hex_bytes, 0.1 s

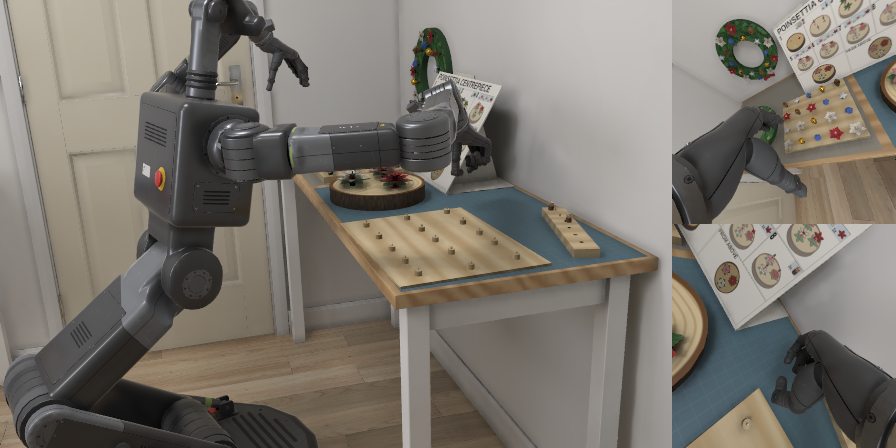R 286 422 1647, 0 100 0, 71 0 70, 11, tips 17 28 106, 18 66 108, 6 43 74, -10 41 66, -21 39 59. L -149 236 2070, 0 100 0, -85 0 -52, 96, tips 15 12 123, 21 -106 124, 4 -106 125, -13 -107 122, -28 -104 102. Base. Camera 501, -2 30 95, 100 5 0

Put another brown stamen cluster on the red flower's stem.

6DB80381180180384CE18800800800800800800800800800800800800800800800800800800800800800000800800800800800800800800800800800800800800800800800800
